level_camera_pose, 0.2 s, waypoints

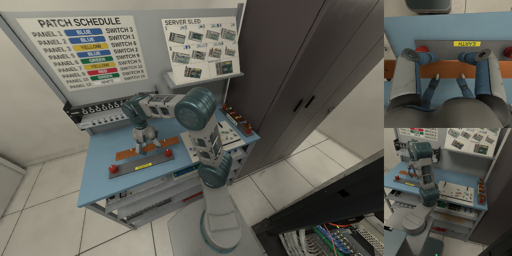R -229 563 425, 1 100 0, -91 1 42, 69, tips 0 -43 156, 43 0 157, 0 45 157, -44 0 157. Base. Camera 675, 0 70 71, 100 0 0
R443641356501600500409501542069t500500500i500500500m500500500r500500500 B500500500

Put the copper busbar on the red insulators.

R433641350500600500409500541054t500523493i465500486m499464486r537500485
